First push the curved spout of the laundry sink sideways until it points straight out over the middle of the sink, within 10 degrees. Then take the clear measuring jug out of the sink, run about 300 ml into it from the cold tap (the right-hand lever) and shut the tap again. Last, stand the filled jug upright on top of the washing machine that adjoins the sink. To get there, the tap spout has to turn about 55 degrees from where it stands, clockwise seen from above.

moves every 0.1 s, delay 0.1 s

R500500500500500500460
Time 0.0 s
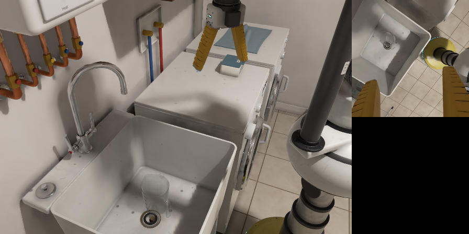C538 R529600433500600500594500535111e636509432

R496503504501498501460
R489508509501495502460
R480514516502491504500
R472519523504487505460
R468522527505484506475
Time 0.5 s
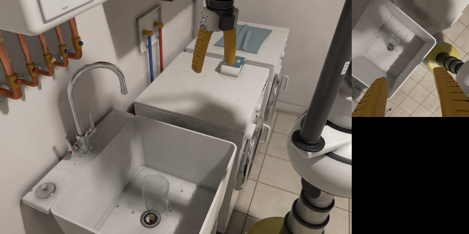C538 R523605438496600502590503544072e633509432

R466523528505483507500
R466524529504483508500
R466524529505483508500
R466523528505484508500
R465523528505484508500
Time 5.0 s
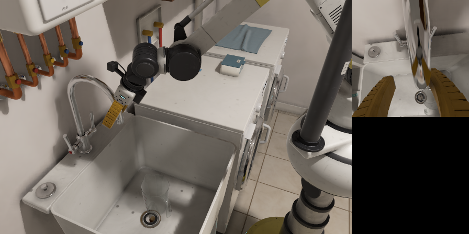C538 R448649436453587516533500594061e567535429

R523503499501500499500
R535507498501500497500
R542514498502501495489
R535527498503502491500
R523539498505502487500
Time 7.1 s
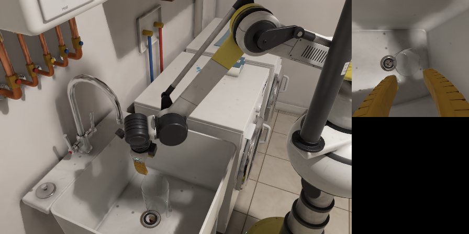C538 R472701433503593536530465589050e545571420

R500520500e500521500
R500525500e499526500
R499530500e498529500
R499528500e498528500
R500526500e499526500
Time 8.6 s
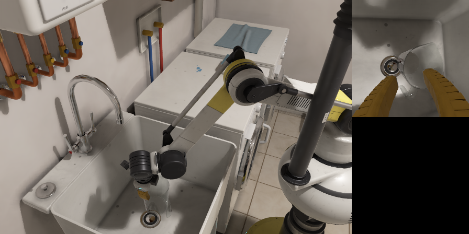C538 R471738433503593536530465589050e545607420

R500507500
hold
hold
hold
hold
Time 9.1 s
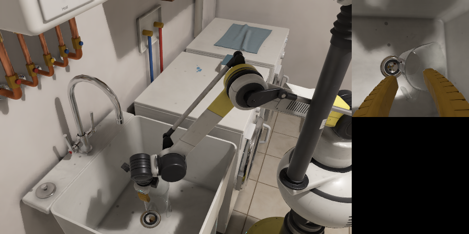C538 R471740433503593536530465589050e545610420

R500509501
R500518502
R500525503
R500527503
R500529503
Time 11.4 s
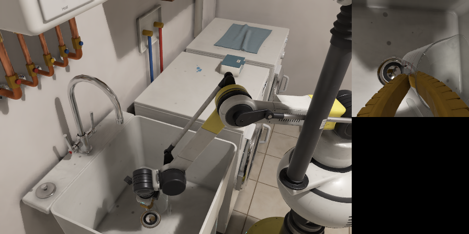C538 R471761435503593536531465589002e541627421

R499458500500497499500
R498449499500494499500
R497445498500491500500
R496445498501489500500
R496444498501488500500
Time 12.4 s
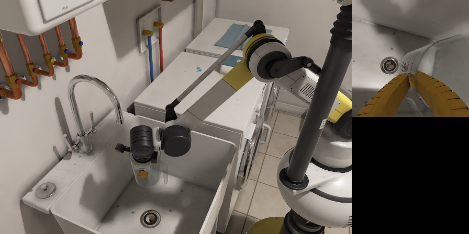C538 R468710434493594535503465594002e558588422

R496446499501488500500
R496450498501489500500
R497460498501491501500
R498473499500494501500
R499486500
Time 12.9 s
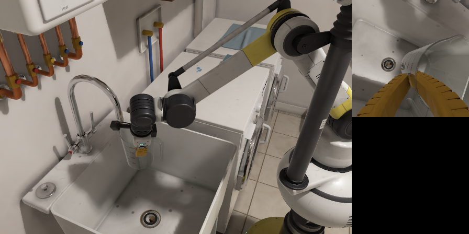C538 R466683433485593532483465592002e571574424

hold
R500500500501500500500
hold
R500502499
R499511499500497500500
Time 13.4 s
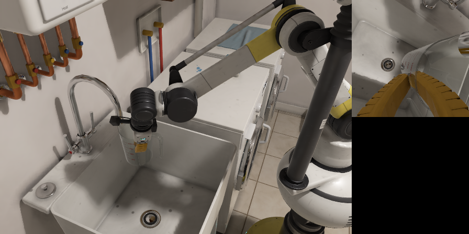C538 R466680433484593532481465592002e572572424

R498523499500494500500
R497537499500492500500
R496548498500490500500
R496553498500488500500
R496554498500488500500
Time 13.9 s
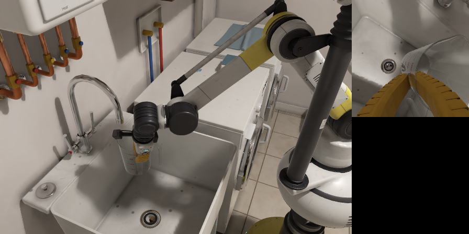C538 R465695432481593530471465589002e567577424

R497553498500488500500
R496553497500488500500
R496553497500488500500
R497553497500488499500
R497554498500488499500
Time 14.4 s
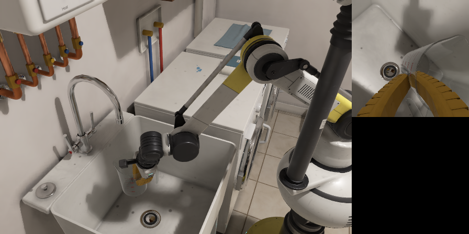C538 R462724431474593525452465580002e554593423

R496553498499489500500
R497553498499490500500
R498549498500493500500
R500537499
R501526500500499500500
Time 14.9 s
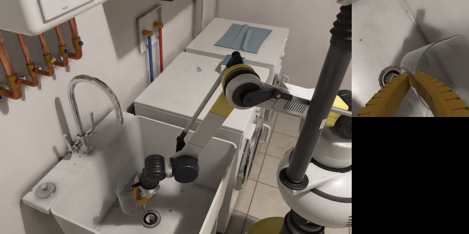C538 R461752430470593520438465570002e544614424

R501517500
R500512500500500500540
R500506500500500500540
R500502500500500500540
R500501500500500500540
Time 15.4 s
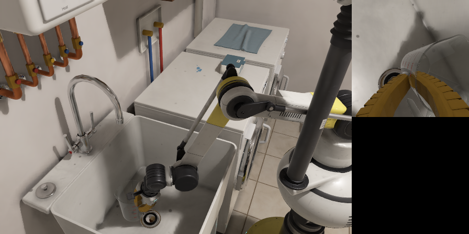C538 R461761430469593519437465569004e541622423

R500500500500500500523
hold
hold
hold
hold
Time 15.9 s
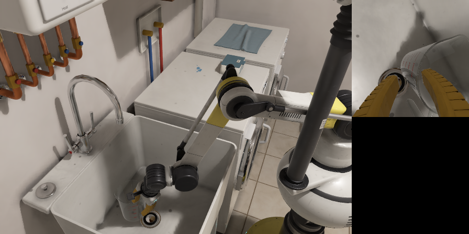C538 R461762430469593519437465569049e541622424

hold
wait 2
R501487499
R502474498
R503460498
R502452501499501500486
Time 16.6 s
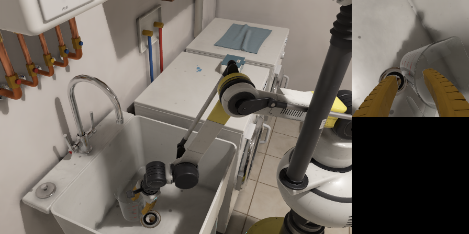C538 R461756430469593519437465569050e543618423

R499452511496505502500
R496456522492510505500
R493461529489513506500
R492461532488514506500
R492461533488514507500
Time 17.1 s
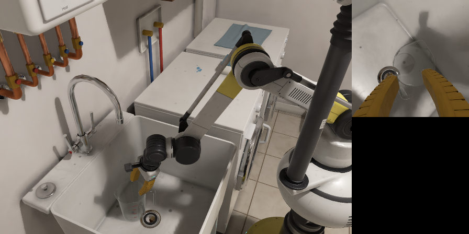C538 R460733437467593514448470580038e551598430

R492462533489514507500
R490462532489514507500
R488462530489514506500
R485462529489514506500
R483462527490513506500
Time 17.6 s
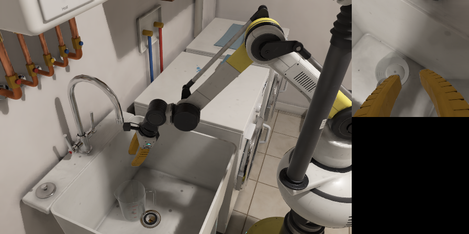C538 R455712454459591504473484595037e560585441

R479459526491512506500
R476459524492510506500
R472459522492509506500
R468458520492509505500
R466460519492510505500
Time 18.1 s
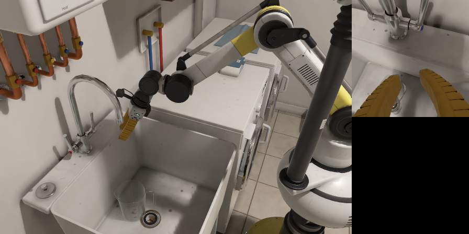C538 R444691467451587498494499600037e566580448

R465464517493510506500
R465477513495507505500
R466490509496505504500
R467503505
R470511503
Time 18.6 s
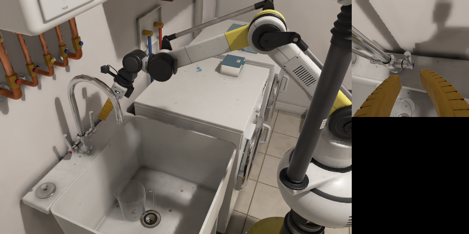C538 R425675476445584495509512599037e560588452

R473514500
R478513500
R488508500
hold
hold
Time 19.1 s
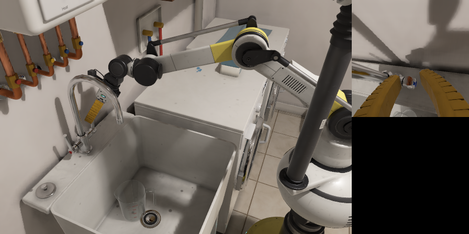C538 R414681476445583495509512599037e553598453

R500500500500500500463
hold
hold
hold
hold
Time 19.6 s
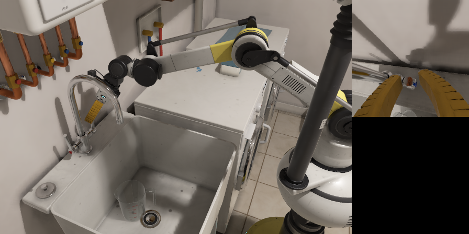C538 R414681476445583495509512599023e553598453

hold
hold
hold
R502501499502500504500
R507502497504500508500
R513503494505500511500
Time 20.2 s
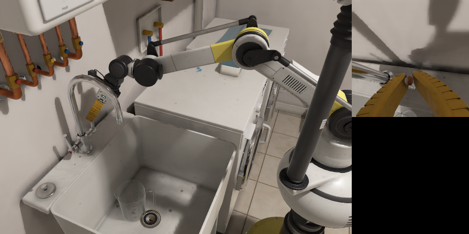C538 R415681476443582496509511599010e554596452

R516505492506500514500
R518509491507500516500
R518512491508500517500
R516514492508500517500
R514517493508500517500
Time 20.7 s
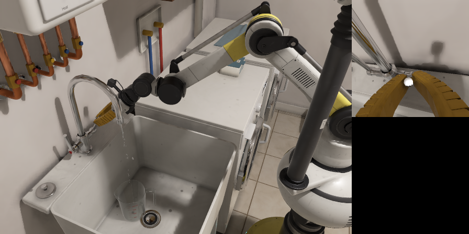C538 R423683472423563505507501600008e561586449

R511519494507500516500
R508519496507500515500
R505516497506500512500
R503513498504500509500
R501508499502500504500
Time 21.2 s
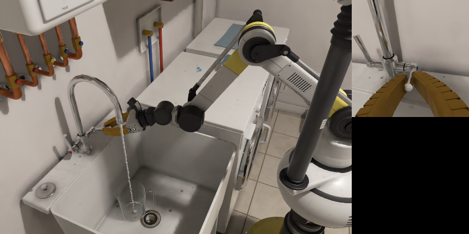C538 R428691470408537512509490599007e555592448

hold
hold
hold
hold
hold
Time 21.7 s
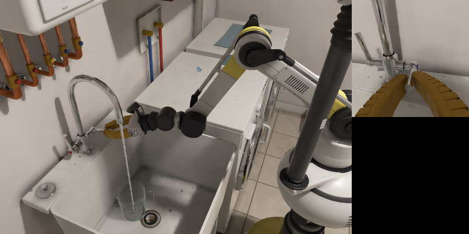C538 R429693470407533513510488599007e554595448

hold
hold
hold
hold
hold
